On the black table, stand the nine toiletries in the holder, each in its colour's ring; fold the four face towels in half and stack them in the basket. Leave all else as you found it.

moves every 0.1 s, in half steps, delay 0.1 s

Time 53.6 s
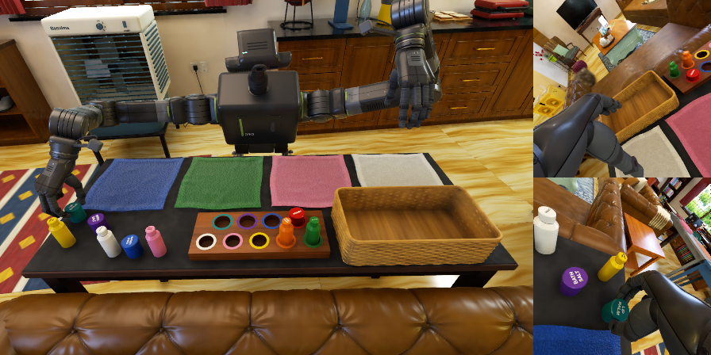C540 R369633380500600500458500409034t515520625i524569626m506569626r490540566l478539559e357610474 L580579406500600500499500600096t515512623i521394624m504394625r487393622l472396602e624588462

Rt501514498i499497499m500493498r500500497l501501498
Rt501515497i499495498
Rt501515497i499493498m500491497r500500497l501501497
Rr500500497
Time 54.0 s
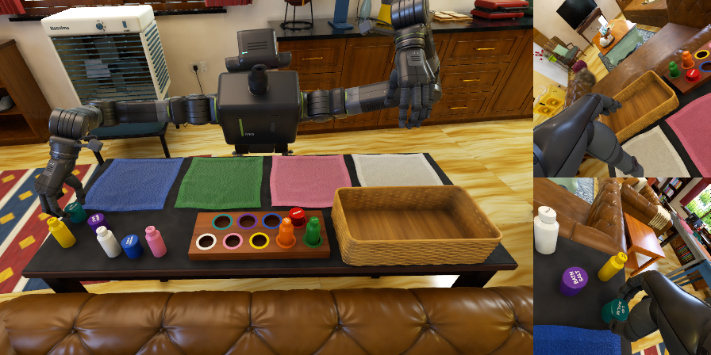C540 R369633380500600500458500409032t515522624i523569625m506569626r490540564l479540558e357610474 L580579406500600500499500600096t515512623i521394624m504394625r487393622l472396602e623588462

Rr500500497l500500498
Rr500500497l500500498
hold
Rr500501497l500501498
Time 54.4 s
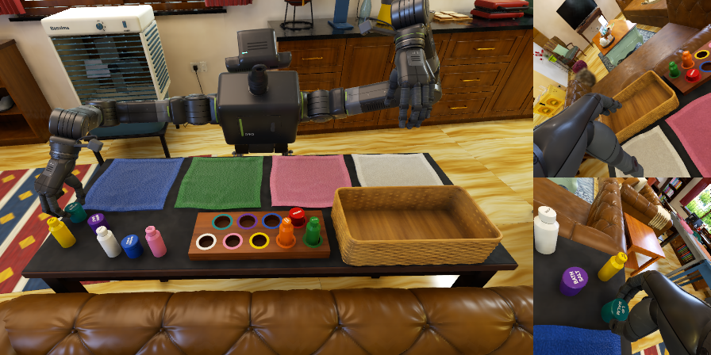C540 R369633380500600500458500409032t515522625i523569625m506568626r490540560l479540554e357610474 L580579406500600500499500600096t515512623i521394624m504394625r487393622l472396602e624588462

R502490502
R502480502
R502468502r500501498l500501498
R502460500
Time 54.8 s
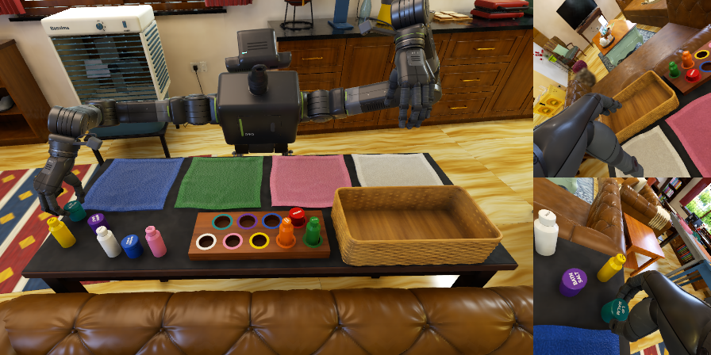C540 R369631380500600500458500409032t515522625i523569625m506568626r490541558l478541553e357610474 L580579406500600500499500600096t515512623i521394624m504394625r487393622l472396602e623588462

R502450500
R502442500r499501499
R516440500e507478473
R536442498e509470469 Le500498502
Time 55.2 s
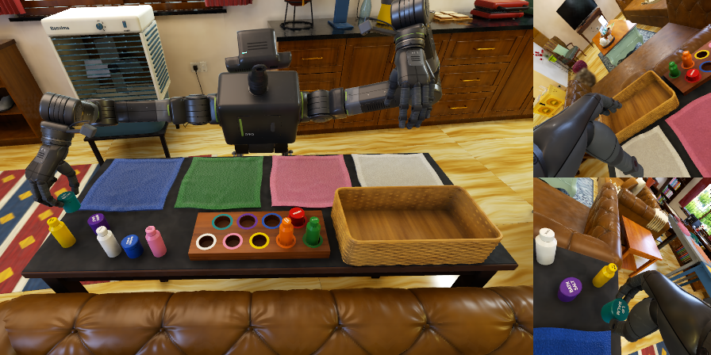C540 R370621380500600500458500409032t515522625i523569625m506568626r490542556l478542551e357608471 L580579406500600500499500600096t515512623i521394624m504394625r487393622l472396602e623588462

R565458496t500516497m500491497r500501500
R585480494
R601494490500496500500
R605498490500492500500t501516496
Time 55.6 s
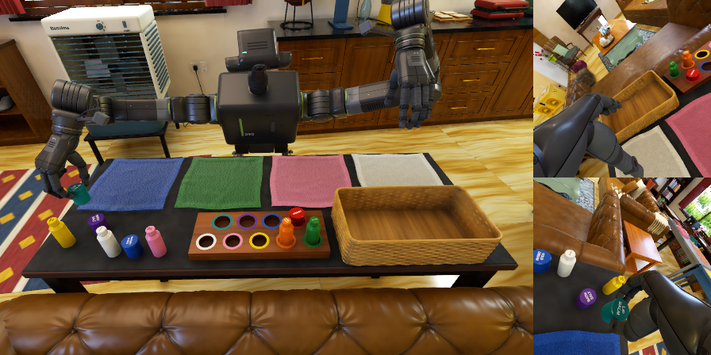C540 R383615379500600500459500409032t515522625i523569625m506568626r490543556l478542551e359603465 L580580406500600500499500600096t515512623i521394624m504394625r487393622l472396602e624587463

R607498491500486500500
R607496491500482500500e523474454
R607498491500480500500e525472452
R605496490500478500500e527474450
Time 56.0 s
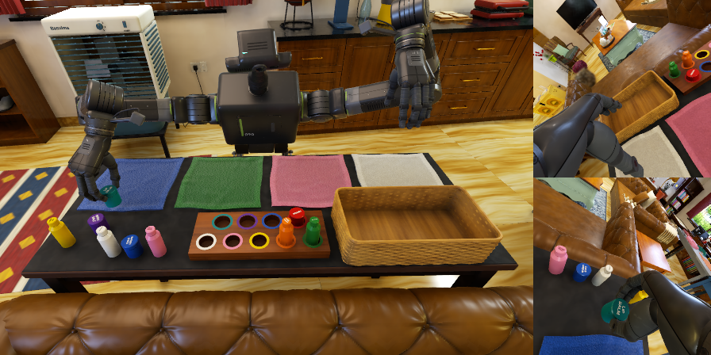C540 R404615377500600500468500405032t515522624i524569625m506568626r490543556l478542551e363599455 L580580406500600500499500600096t515512623i521394624m504394625r487393622l472396602e624587463

R607498491500476500500e531474449
R605496490500476500500e536476445
R605498490500476500500e540478444
R606498488500476498500
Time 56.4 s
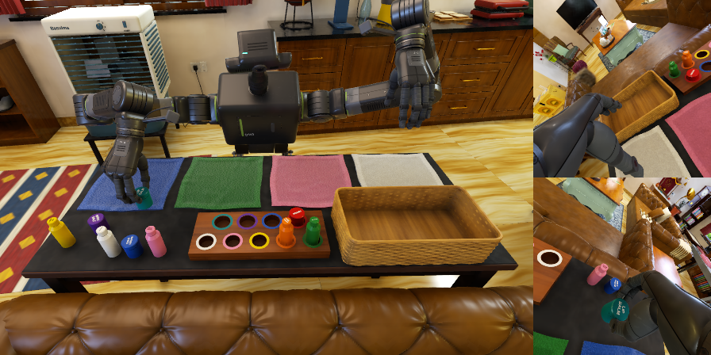C540 R426615374499600500483500401032t515522624i524569625m506568626r490543556l478542551e369593445 L580580406500600500499500600096t515512623i521394624m504394625r487393622l472396602e624587463

R605498490500480498500
R605498490500482498500
R603496490500486500500
R599498492500490500500
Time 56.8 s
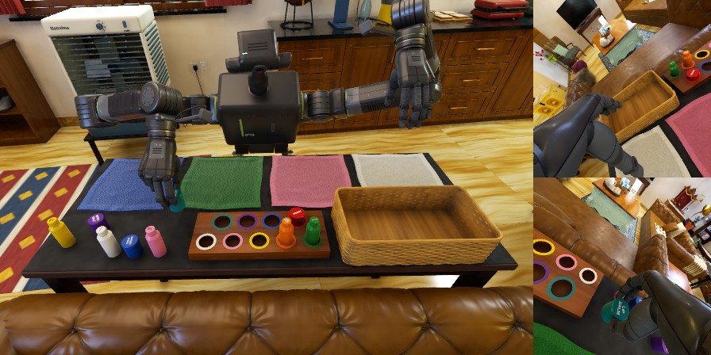C540 R447615372500600500497500400032t515522624i524569625m506568626r490543556l478542551e379589434 L580580406500600500499500600096t515512623i521394624m504394625r487393622l472396602e623587463

R591498493e561478454
R583500492e560478460
R569506495
R557518496
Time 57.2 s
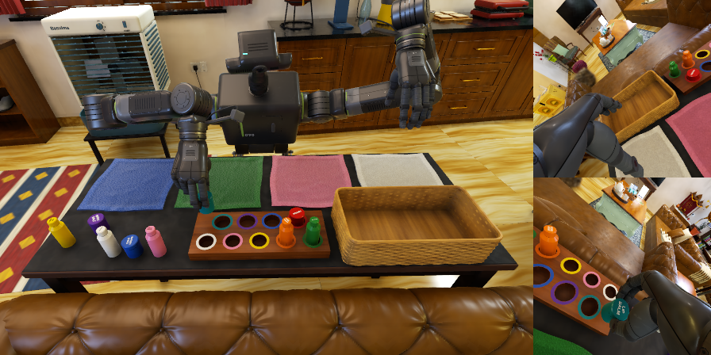C540 R465615370499600501500501400032t515522624i524569625m506568626r490543556l478542551e391585424 L580580406500600500499500600096t515512623i521394624m504394625r487393622l472396602e623588463

R534530497
R516536500
R504532502
R500524502
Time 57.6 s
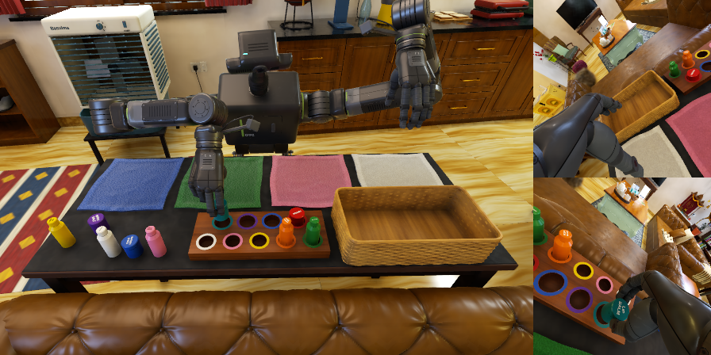C540 R472621369499600501500501400032t515522624i524569625m506568626r490543556l478542551e397585419 L580580406500600500499500600096t515512623i521394624m504394625r487393622l472396602e623587463

R498514502
hold
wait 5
R496498502
hold
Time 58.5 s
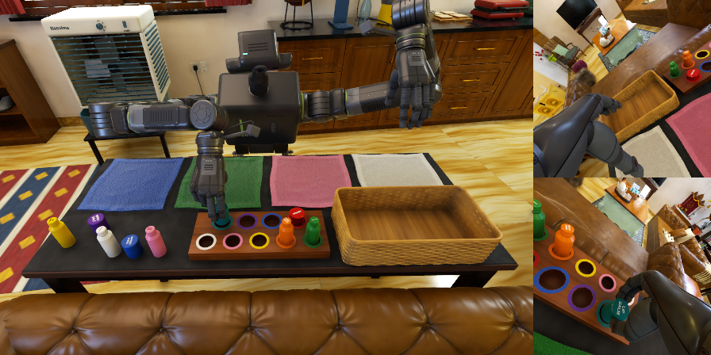C540 R472624369499600500500500400032t515522624i524569625m506568626r490543556l478542551e397587419 L580580406500600500499500600096t515512623i521394624m504394625r487393622l472396602e623588463

hold
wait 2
R500502502
R500506500
R498508500
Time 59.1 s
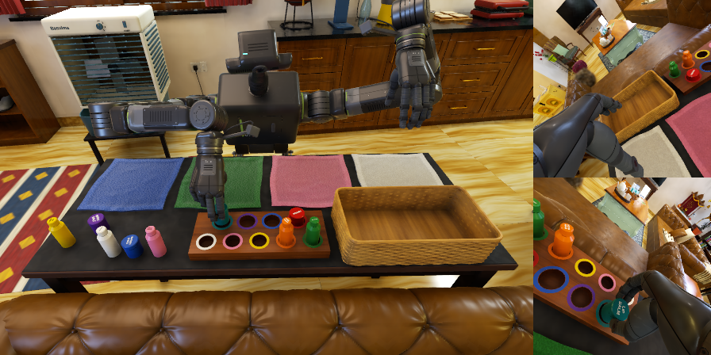C540 R471625369499600500500500400032t515522624i524569625m506568626r490543556l478542551e396587419 L580580406500600500499500600096t515512623i521394624m504394625r487393622l472396602e623588463

R498508502
R498508502
R498508502
R498508502
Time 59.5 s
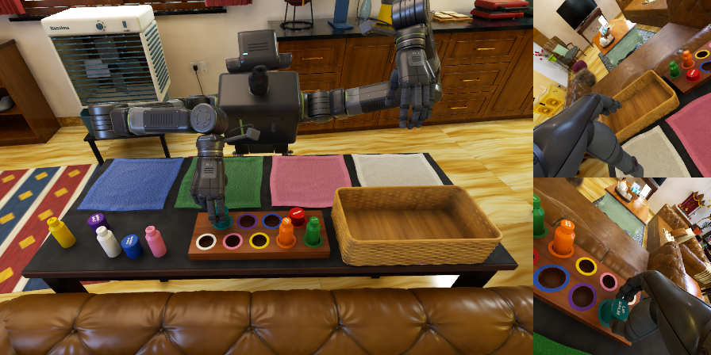C540 R471627369499600501500501400032t515522624i524569625m506568626r490543556l478542551e396588419 L580580406500600500499500600096t515512623i521394624m504394625r487393622l472396602e623588463

R498508502
R500508502
R500506502
R498506502
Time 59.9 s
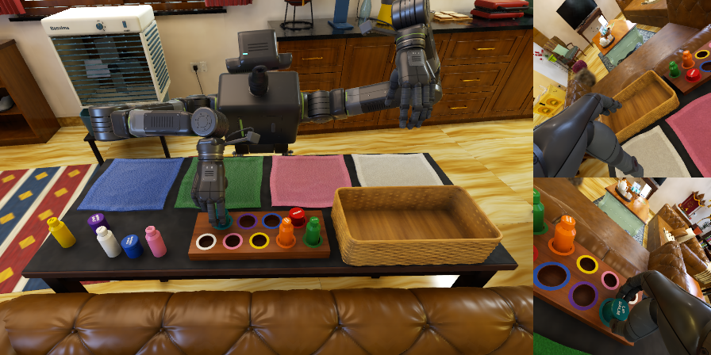C540 R471629369499600500500500400032t515522624i524569625m506568626r490543556l478542551e396589418 L580580406500600500499500600096t515512623i521394624m504394625r487393622l472396602e623588463

R498508502
R498508502
R498506502
R498498502
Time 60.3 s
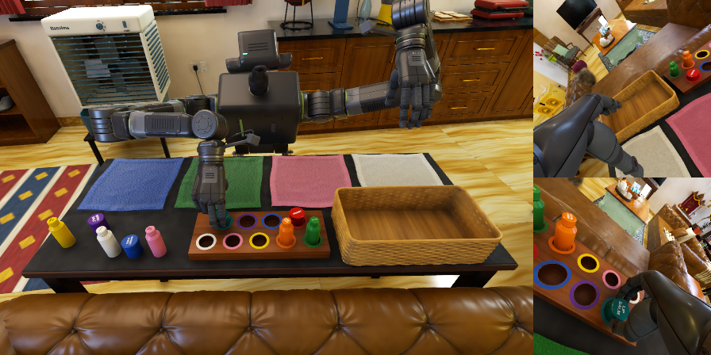C540 R471630369500600500500500400032t515522624i524569625m506568626r490543556l478542551e396590418 L580579406500600500499500600096t515512623i521394624m504394625r487393622l472396602e623587463

hold
hold
hold
hold
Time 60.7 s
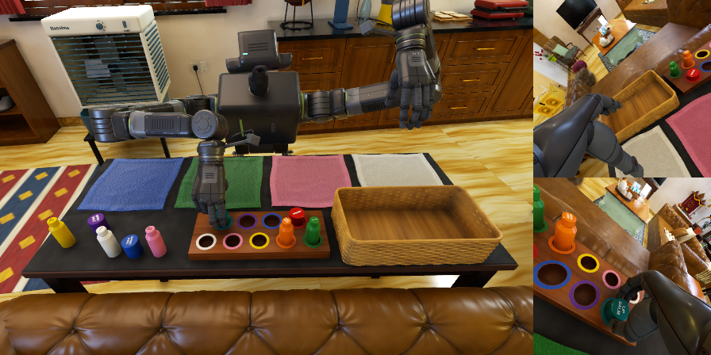C540 R471630369499600501500501400032t515522624i524569625m506568626r490543556l478542551e396590418 L580580406500600500499500600096t515512623i521394624m504394625r487393622l472396602e623588463

hold
Rt501509498i500496499m500495498
Rt500501500i500499500m500499500
Rt500499500i500501500m500501500
Rt500499500i500502500m500502500
Rt500498500i500502500m500502500
Rt500498500i500503500m500503500
Rt500493500i500508500m500509500r500499502l500499501
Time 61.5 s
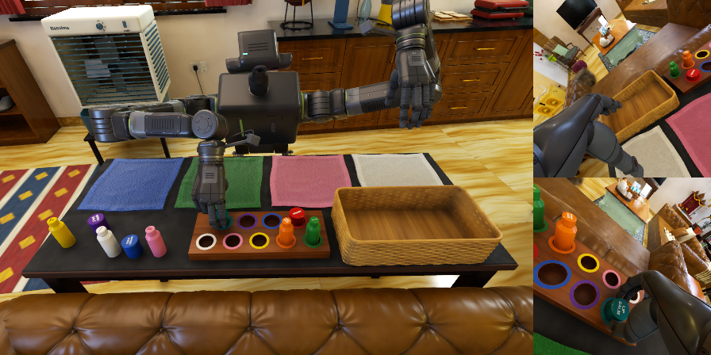C540 R471630369499600501500501400037t515519624i524571625m506571626r490543556l478542551e396590418 L580580406500600500499500600096t515512623i521394624m504394625r487393622l472396602e623588463

Rt500494500i500508500m500509499r500498506l501498505
Rt500496500r500499504l500499503
Rr500497504l501499505
Ri500501500r500498504l500499504
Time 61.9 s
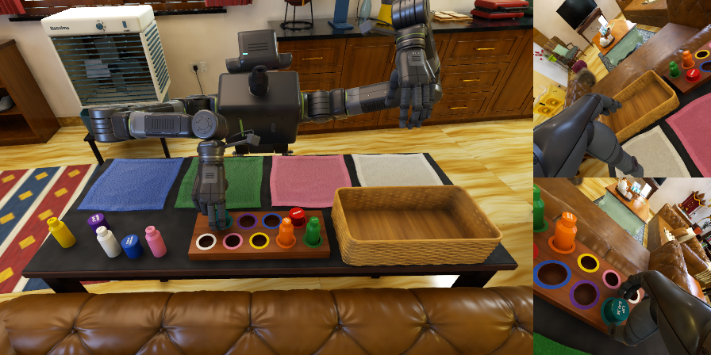C540 R471630369499600500500500400052t515513624i524579625m506580625r490541561l478540555e396590418 L580580406500600500499500600096t515512623i521394624m504394625r487393622l472396602e623587463

hold
hold
Rr500501502l501500501
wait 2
R500488502
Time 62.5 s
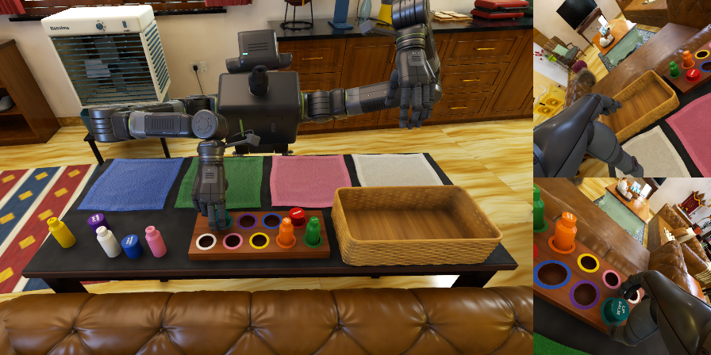C540 R471630369499600500500500400052t515513624i524580625m506581625r490540566l479539559e396590418 L580580406500600500499500600096t515512623i521394624m504394625r487393622l472396602e623587463

R500476502
R498464502
R498456502
R496446502
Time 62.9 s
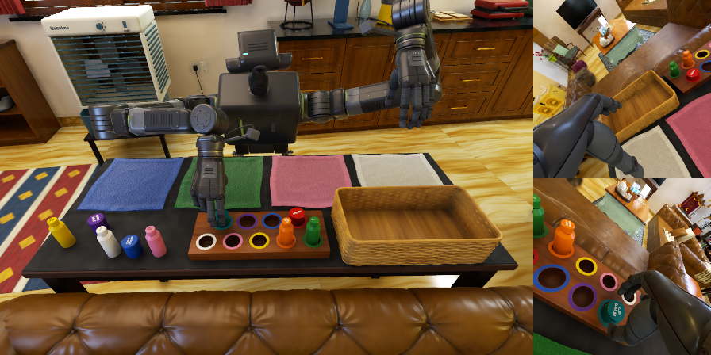C540 R471626369500600500500500400052t515513624i524580625m506581625r490540566l479539559e396589419 L580580406500600500499500600096t515512623i521394624m504394625r487393622l472396602e623588463

R490438503
R466440503
R440452502
R415470502498498498500
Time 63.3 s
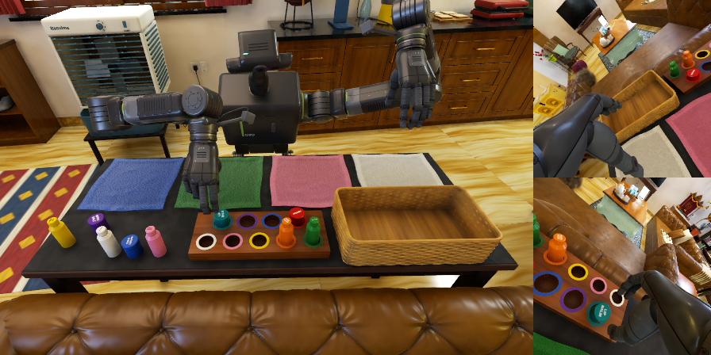C540 R467615369499600500500500400052t515513624i524580625m506581625r490540566l479539559e396585421 L581580406500600500499500600096t515512623i521394624m504394625r487393622l472396602e623587463

R399488504i500501500
R387498505500494500500
R381498504500492500500e428532561
R381498502500490500500e433528566
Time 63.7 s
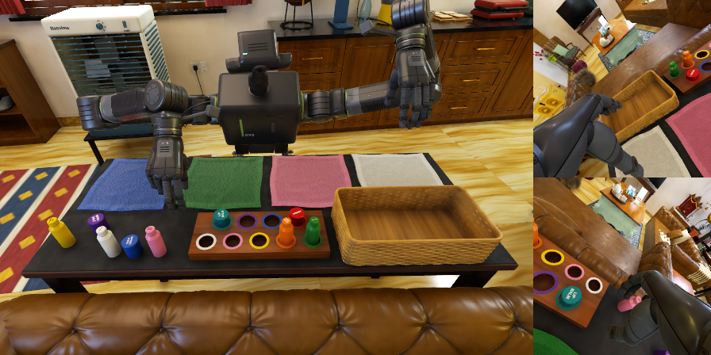C540 R447612369500600500503500400053t515513624i524581625m506581625r490540566l479539559e383588430 L580580406500600500499500600096t515512623i521394624m504394625r487393622l472396602e623588463

R383498502500490500500
R381498504500490500500
R381500504500490500500t500499500m500501500
R381498502500490500500
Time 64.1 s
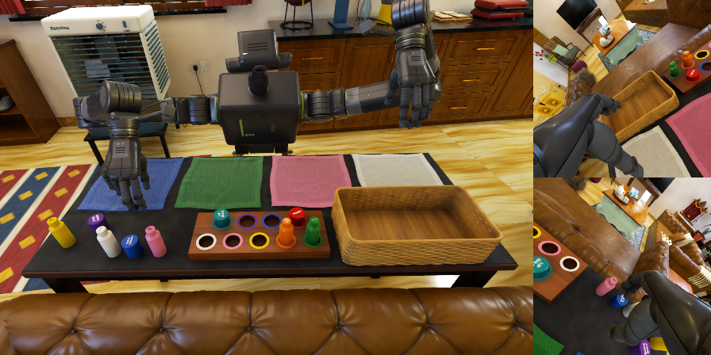C540 R424612370500600500510500401053t515513624i524581625m506581625r490540566l479539559e370595443 L580580406500600500499500600096t515512623i521394624m504394625r487393622l472396602e623587463

R383498502500492502500
R387500505
R393504503
R415526504500500500500
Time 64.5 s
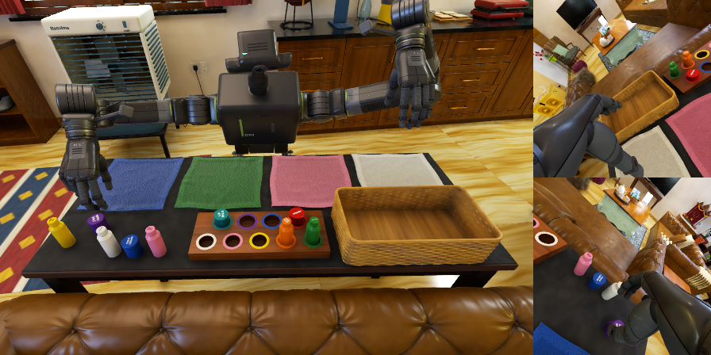C540 R401612370500600500514500401054t515512624i524581625m506581625r490540566l479539559e363601453 L580580406500600500499500600096t515512623i521394624m504394625r487393622l472396602e624588463

R443550502
R472564501
R492564501
R500556502
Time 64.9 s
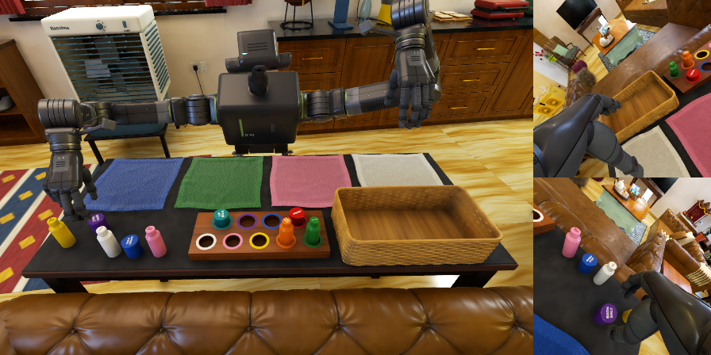C540 R391623370500600500514500401054t515512624i524581625m506581625r490540566l479539559e360605460 L580580406500600500499500600096t515512623i521394624m504394625r487393622l472396602e623588463

R502546502
R502534502
R502526502
R500514502
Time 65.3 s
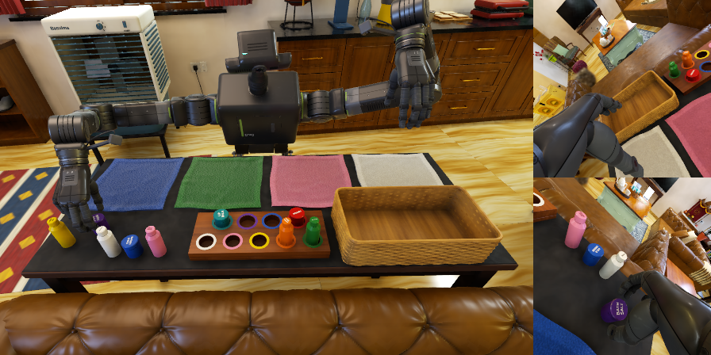C540 R391632370500600500514500401054t515512624i524581625m506581625r490540566l479539559e359608463 L580579406500600500499500600096t515512623i521394624m504394625r487393622l472396602e623587463

Re498494504
hold
R502494502
hold
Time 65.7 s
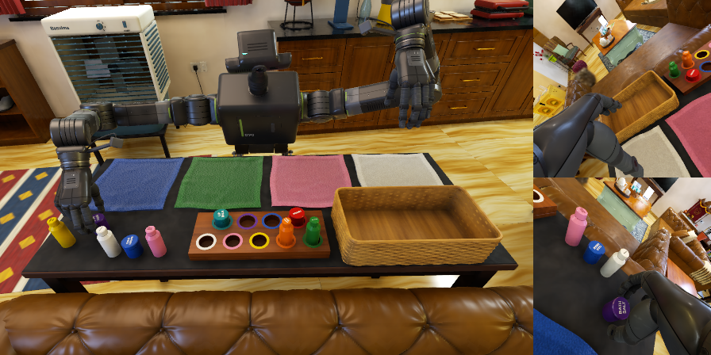C540 R391633370500600500514500401054t515512624i524581625m506581625r490540566l479539559e359608464 L580579406500600500499500600096t515512623i521394624m504394625r487393622l472396602e623587463

Rt500505500i500495500m500495500
hold
Rt500505500i500495500m500495500
Rt500504500i500495500m500495500
Rt500504500i500495500m500495500
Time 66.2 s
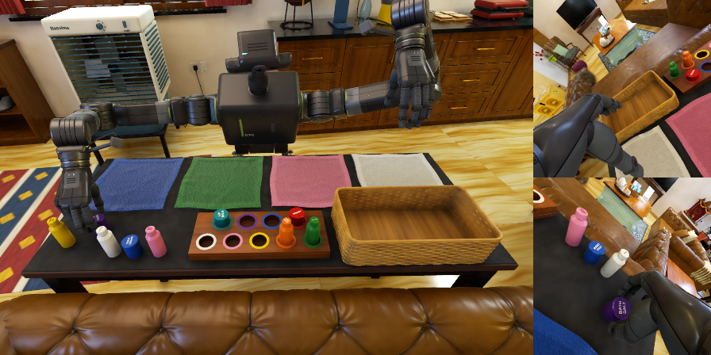C540 R391633370500600500514500401045t515517624i524576625m506576625r490540566l479539559e359608464 L580579406500600500499500600096t515512623i521394624m504394625r487393622l472396602e623588463

Rt500504500i500495500m500495500
Rt500504500i500495500m500495500
Rt500504500i500495500m500495500
Rt500502500i500499500m500499500
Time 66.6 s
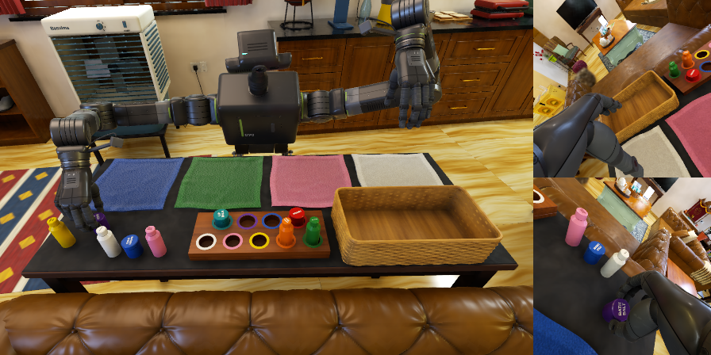C540 R391633370500600500514500401035t515520625i524570625m506571625r490540566l479539559e359608464 L580579406500600500499500600096t515512623i521394624m504394625r487393622l472396602e623588463

Rt501508498i499498499m500498498r500500499l500500499
Rt501514497i499495499m500495498r500500497l500500497
Rt501515497i499494499m500494498
Ri499492498m500492498r500500497l501500497
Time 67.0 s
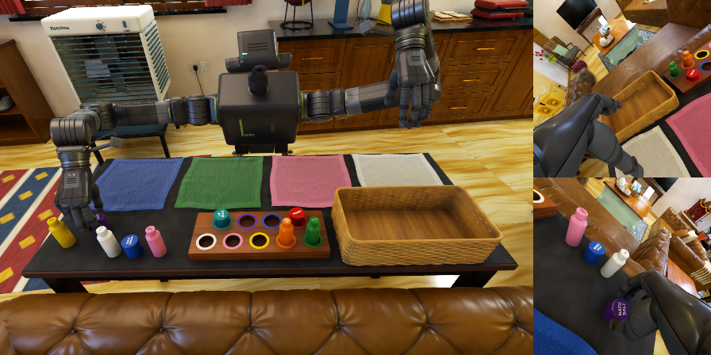C540 R391633370500600500514500401033t515522624i524570625m506571625r490540564l479539558e359608464 L580580406500600500499500600096t515512623i521394624m504394625r487393622l472396602e623588463

Rr500500497
Rl501501498
Rr500500497l500500498
hold
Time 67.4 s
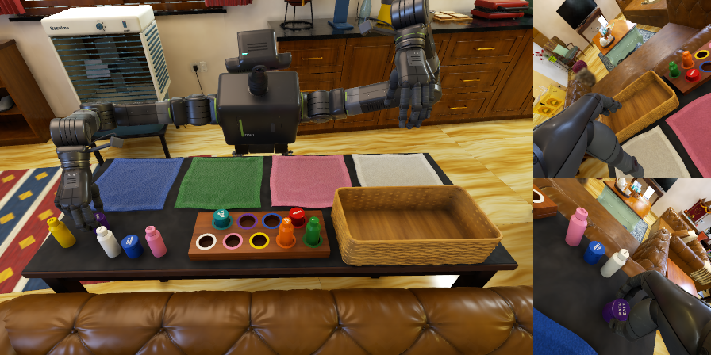C540 R391633370500600500514500401032t515522624i524569625m506570625r490540560l479540555e359608464 L580579406500600500499500600096t515512623i521394624m504394625r487393622l472396602e623588463

Rr500501497l500500498
hold
hold
R502496500r499501499l500501499
hold
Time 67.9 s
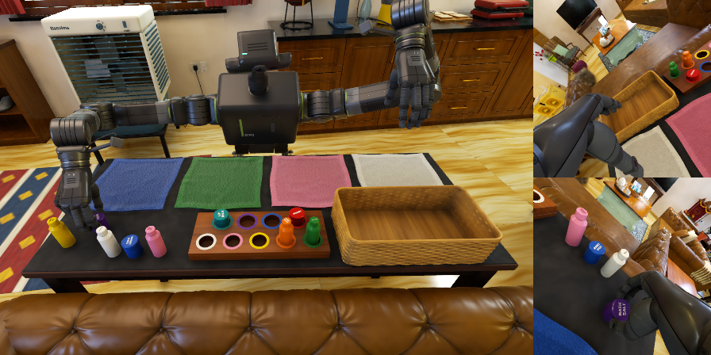C540 R391633370500600500514500401032t515522624i524569625m506570625r490541557l479540552e359608464 L580579406500600500499500600096t515512623i521394624m504394625r487393622l472396602e623588463

hold
R502498502r500501499l500501499
hold
R502496502
R500488502
R500478502
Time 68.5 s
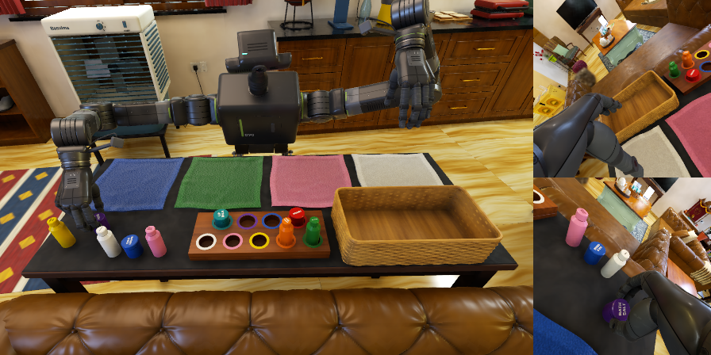C540 R391633370500600500514500401032t515522624i524569625m506570625r490542556l478542551e359608464 L580579406500600500499500600096t515512623i521394624m504394625r487393622l472396602e623588463

R500468502
R502458502
R502448502
R502438502
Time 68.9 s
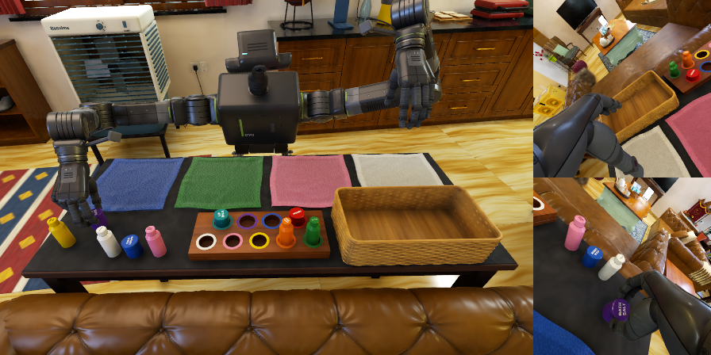C540 R391628370500600500514500401032t515522624i524569625m506570625r490542556l478542551e359607462 L580579406500600500499500600096t515512623i521394624m504394625r487393622l472396602e623588463

R510430501
R522430500
R552446501
R580468502
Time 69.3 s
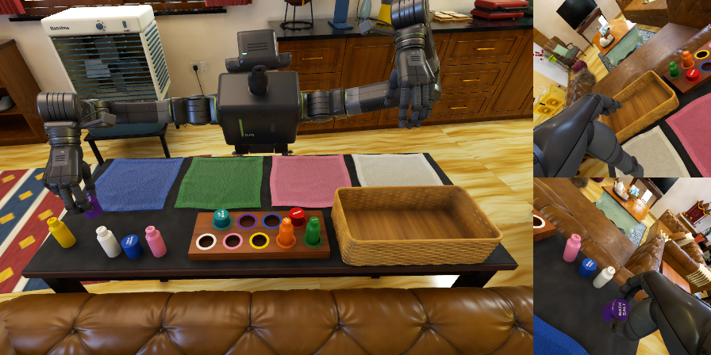C540 R393615370500600500514500401032t515522624i524569625m506570625r490542556l478542551e361603458 L580579406500600500499500600096t515512623i521394624m504394625r487393622l472396602e623587463

R600486502e520478460
R608494501500502500500e524476456
R610498501500506500500e529474451
R608500501500506500500e535474451
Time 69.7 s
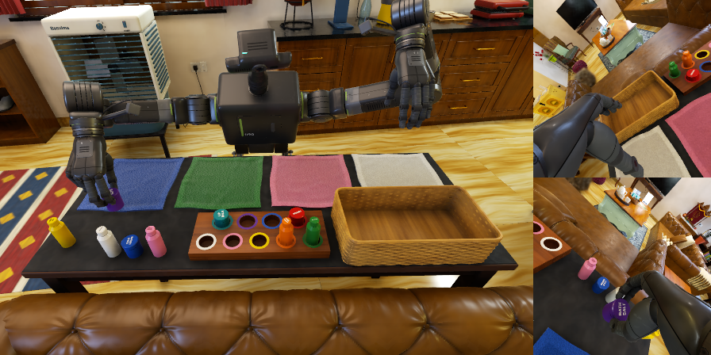C540 R411611370500600500514500401032t515522624i524569625m506570625r490542556l478542551e365598450 L580579406500600500499500600096t515512623i521394624m504394625r487393622l472396602e624587463

R606498501500506500500
R606496503500506500500
R610496503500508498500
R608496503498508498500
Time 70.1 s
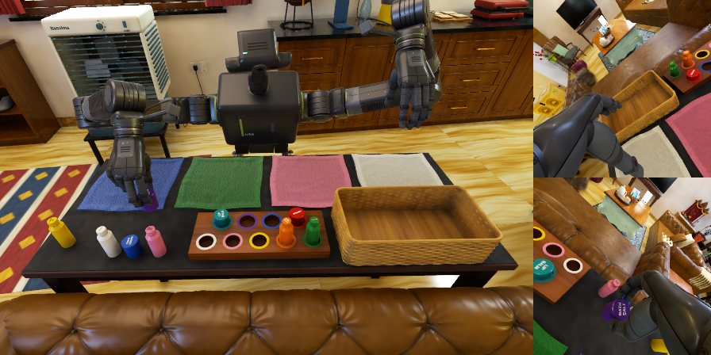C540 R432612370499600500509500400032t515522624i524569625m506570625r490542556l478542551e372593440 L580580406500600500499500600096t515512623i521394624m504394625r487393622l472396602e624587463

R608498501500508500500e566464442
R608498501500506500500
R606496501500506500500
R606496503498506500500
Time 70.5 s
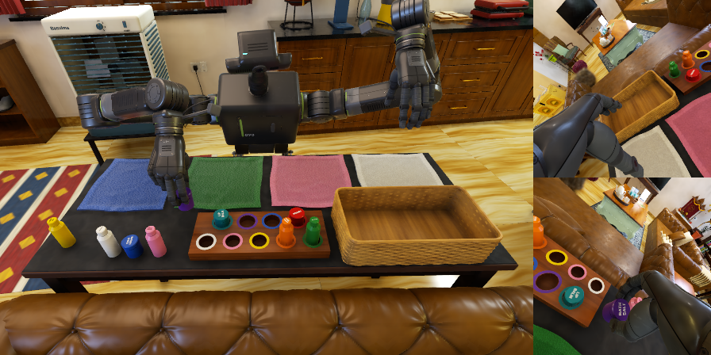C540 R454612370500600500504500400032t515522624i524569625m506570625r490542556l478542551e385586428 L580580406500600500499500600096t515512623i521394624m504394625r487393622l472396602e623588462

R602496502
R598500502
R590502501500502498500
R578508502
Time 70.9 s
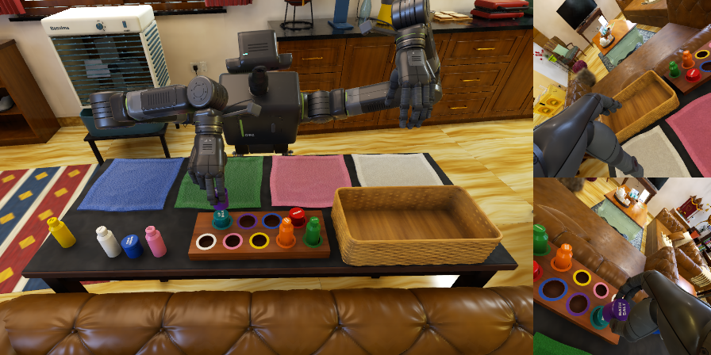C540 R475611370500600500501500400032t515522624i524569625m506570625r490542556l478542551e401581419 L580580406500600500499500600096t515512623i521394624m504394625r487393622l472396602e623588462

R556522502
R534538501
R514546501
R504542502
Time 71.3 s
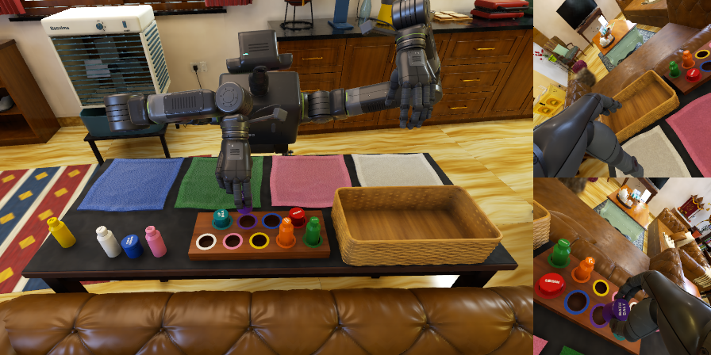C540 R488616370500600500500500400032t515522624i524569625m506570625r490542556l478542551e411581414 L580580406500600500499500600096t515512623i521394624m504394625r487393622l472396602e623588462

R498532504e498512496
R498524504e498506498
hold
R498504502t500514497r500501500
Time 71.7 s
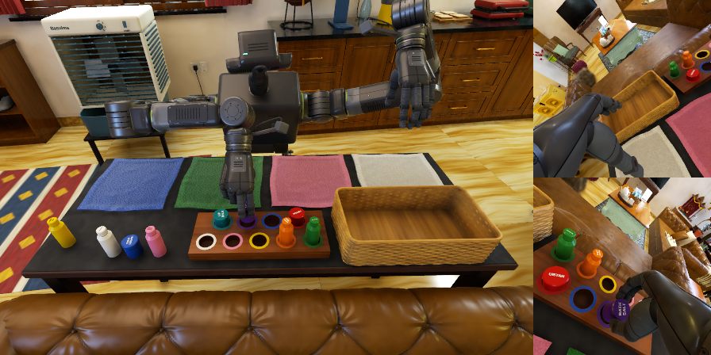C540 R488623370500600500500500400032t515522624i524569625m506570625r490542556l478542551e411584413 L580579406500600500499500600096t515512623i521394624m504394625r487393622l472396602e623587462

hold
hold
hold
hold
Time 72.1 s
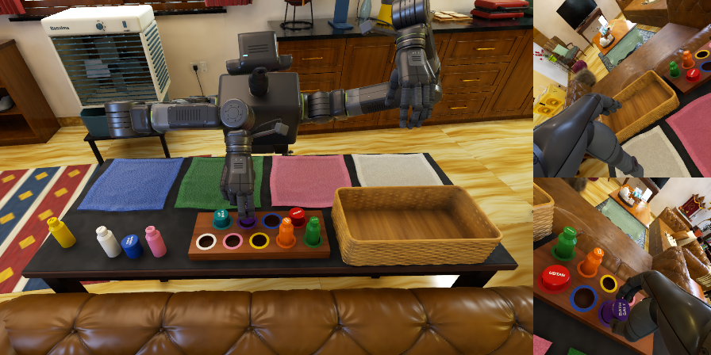C540 R488624370500600500501500400032t515522624i524569625m506570625r490543556l478542551e411584413 L580579406500600500499500600096t515512623i521394624m504394625r487393622l472396602e623588462

hold
R496498500
R496498502
hold
hold
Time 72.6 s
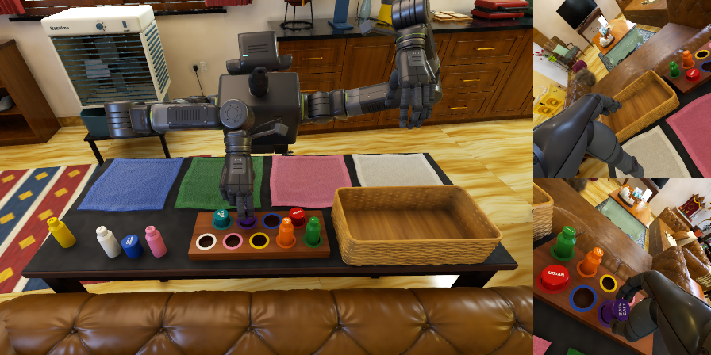C540 R488624370500600500501500400032t515522624i524569625m506570625r490543556l478542551e410584413 L580580406500600500499500600096t515512623i521394624m504394625r487393622l472396602e623588462

hold
R498500500
R498502500
R496506500
R498508502
R498508502
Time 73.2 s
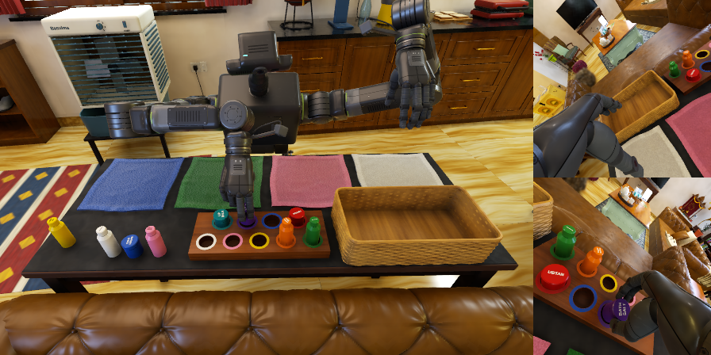C540 R488625370500600500501500400032t515522624i524569625m506570625r490543556l478542551e410585413 L580580406500600500499500600096t515512623i521394624m504394625r487393622l472396602e623588462

R498508502
R498508502
R498508502
R498506502
